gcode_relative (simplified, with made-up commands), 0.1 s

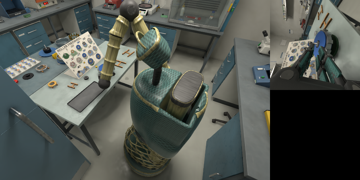R 536 -35 126, 67 -68 -29, -20 22 -96, 16. Base. Camera -163 536 837, 38 -56 -74, -82 -57 2

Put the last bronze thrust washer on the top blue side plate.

G91 G1 X9.7 Y8.0 Z1.9 A1.3 B1.2 C-1.4 S16.0
